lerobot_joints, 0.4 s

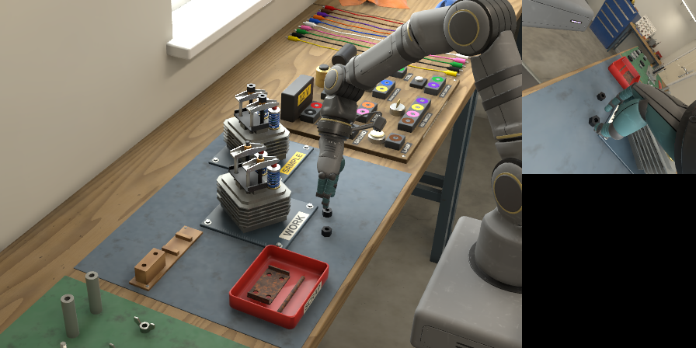R joints 36 32 15 103 27 66 -133, 414 -57 41, 0 0 -100, -10 99 0, 16, tips 12 19 104, 13 59 106, 5 36 62. Torso joints 498. Base. Camera 9 1082 887, 36 -75 -55, -90 -44 2
{"j1.pos": 35.6, "j2.pos": 32.3, "j3.pos": 14.9, "j4.pos": 103.1, "j5.pos": 26.9, "j6.pos": 66.4, "j7.pos": -133.0, "grip.pos": 20, "thumb_x.pos": 12.5, "thumb_y.pos": 19.4, "thumb_z.pos": 104.3, "index_x.pos": 12.8, "index_y.pos": 59.3, "index_z.pos": 105.6, "middle_x.pos": 5.3, "middle_y.pos": 36.3, "middle_z.pos": 62.3, "t1.pos": 498.0, "forward.pos": 0.0, "left.pos": 0.0, "turn_left.pos": 0.0}

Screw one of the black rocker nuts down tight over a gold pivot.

{"j1.pos": 35.5, "j2.pos": 32.7, "j3.pos": 14.9, "j4.pos": 103.3, "j5.pos": 26.9, "j6.pos": 65.8, "j7.pos": -133.1, "grip.pos": 20, "thumb_x.pos": 12.6, "thumb_y.pos": 19.5, "thumb_z.pos": 104.4, "index_x.pos": 12.3, "index_y.pos": 58.7, "index_z.pos": 104.8, "middle_x.pos": 5.5, "middle_y.pos": 36.5, "middle_z.pos": 62.8, "t1.pos": 497.9, "forward.pos": 0.0, "left.pos": -0.1, "turn_left.pos": 0.0}
